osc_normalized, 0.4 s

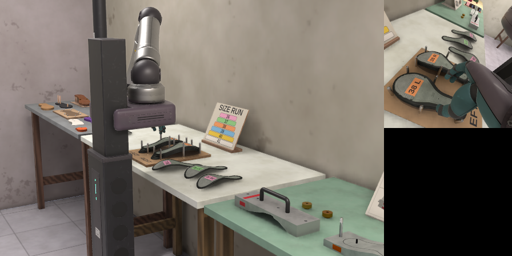R 251 289 109, 30 -3 -95, 2 -100 4, 59, tips 15 10 124, 24 83 125, 6 84 126, -10 41 66, -22 39 60. Base. Camera -782 -1775 601, 50 84 -21, 86 -51 0

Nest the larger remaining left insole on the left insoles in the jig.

[-0.002, 0.001, 0.006, 0.000, 0.000, 0.000, -0.23, 0.000, 0.000, 0.000, 0.000, 0.000, 0.000, 0.000, 0.000, 0.000, 0.000, -0.006, 0.004, 0.000, 0.000, 0.000, 0.000, 0.000, 0.000]
